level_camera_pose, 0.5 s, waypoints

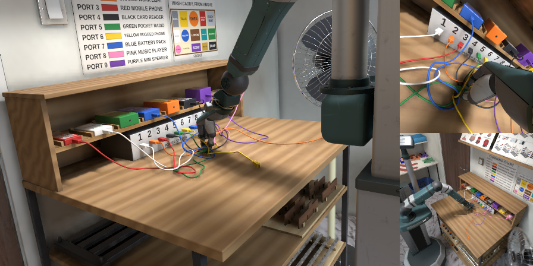R -4 319 1048, -7 100 -5, -55 0 83, 0, tips 15 38 124, 16 57 126, 6 45 63. Base. Camera 1117, -2 25 97, 100 8 0
R499580512493600495445500583000t500500500i500500500m500500500 B500500500

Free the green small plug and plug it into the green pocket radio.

R497580511493600495444500583000t502512496i502487496
